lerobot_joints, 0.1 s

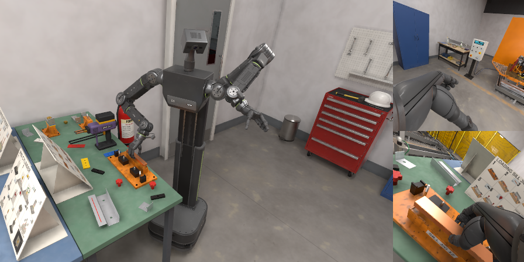R joints 1 53 -59 127 -12 -76 96, 319 -199 85, 3 8 -100, 93 -36 0, 21, tips 13 23 105, 18 56 105, 3 56 105, -10 55 102, -23 53 92. L joints 11 142 -18 141 -115 77 12, 365 483 514, 69 37 -61, 49 -87 2, 81, tips 13 10 103, 18 -89 104, 3 -89 105, -11 -90 102, -24 -88 86. Torso joints 930. Base. Camera 1385 538 1009, -83 -28 -49, -37 92 10
{"right_j1.pos": 0.7, "right_j2.pos": 53.0, "right_j3.pos": -58.8, "right_j4.pos": 127.5, "right_j5.pos": -12.3, "right_j6.pos": -76.1, "right_j7.pos": 95.8, "right_grip.pos": 26, "right_thumb_x.pos": 13.0, "right_thumb_y.pos": 23.0, "right_thumb_z.pos": 104.6, "right_index_x.pos": 18.3, "right_index_y.pos": 56.3, "right_index_z.pos": 105.4, "right_middle_x.pos": 3.3, "right_middle_y.pos": 56.3, "right_middle_z.pos": 105.1, "right_ring_x.pos": -10.0, "right_ring_y.pos": 55.5, "right_ring_z.pos": 102.5, "right_little_x.pos": -23.2, "right_little_y.pos": 53.3, "right_little_z.pos": 92.0, "left_j1.pos": 11.4, "left_j2.pos": 142.3, "left_j3.pos": -18.4, "left_j4.pos": 141.2, "left_j5.pos": -114.5, "left_j6.pos": 76.6, "left_j7.pos": 11.7, "left_grip.pos": 100, "left_thumb_x.pos": 12.6, "left_thumb_y.pos": 10.3, "left_thumb_z.pos": 103.3, "left_index_x.pos": 17.8, "left_index_y.pos": -89.0, "left_index_z.pos": 104.3, "left_middle_x.pos": 3.3, "left_middle_y.pos": -89.5, "left_middle_z.pos": 105.3, "left_ring_x.pos": -10.6, "left_ring_y.pos": -90.1, "left_ring_z.pos": 102.1, "left_little_x.pos": -23.6, "left_little_y.pos": -87.9, "left_little_z.pos": 85.7, "t1.pos": 930.1, "forward.pos": 0.0, "left.pos": 0.0, "turn_left.pos": 0.0}

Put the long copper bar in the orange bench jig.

{"right_j1.pos": 0.8, "right_j2.pos": 52.3, "right_j3.pos": -58.3, "right_j4.pos": 126.5, "right_j5.pos": -10.9, "right_j6.pos": -76.4, "right_j7.pos": 96.1, "right_grip.pos": 7, "right_thumb_x.pos": 12.6, "right_thumb_y.pos": 47.0, "right_thumb_z.pos": 95.6, "right_index_x.pos": 17.6, "right_index_y.pos": 42.5, "right_index_z.pos": 101.1, "right_middle_x.pos": 3.3, "right_middle_y.pos": 50.9, "right_middle_z.pos": 103.2, "right_ring_x.pos": -10.0, "right_ring_y.pos": 51.4, "right_ring_z.pos": 100.5, "right_little_x.pos": -23.2, "right_little_y.pos": 52.7, "right_little_z.pos": 91.8, "left_j1.pos": 11.5, "left_j2.pos": 142.3, "left_j3.pos": -18.6, "left_j4.pos": 141.3, "left_j5.pos": -114.6, "left_j6.pos": 76.6, "left_j7.pos": 11.7, "left_grip.pos": 100, "left_thumb_x.pos": 12.6, "left_thumb_y.pos": 10.3, "left_thumb_z.pos": 103.3, "left_index_x.pos": 17.8, "left_index_y.pos": -89.0, "left_index_z.pos": 104.3, "left_middle_x.pos": 3.3, "left_middle_y.pos": -89.5, "left_middle_z.pos": 105.3, "left_ring_x.pos": -10.6, "left_ring_y.pos": -90.1, "left_ring_z.pos": 102.1, "left_little_x.pos": -23.6, "left_little_y.pos": -87.9, "left_little_z.pos": 85.7, "t1.pos": 930.4, "forward.pos": 0.0, "left.pos": 0.0, "turn_left.pos": 0.0}
